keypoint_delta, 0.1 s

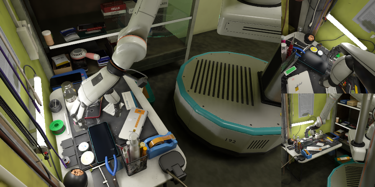R -150 526 413, -3 100 -1, -92 -3 -39, 101, tips 21 5 176, 33 128 178, 9 128 178, -14 57 94, -30 56 85. Camera 899, -1 70 72, 100 1 0

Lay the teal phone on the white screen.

R493520497505501501497501498t500499500i500499500m500500500r500500501l500500500
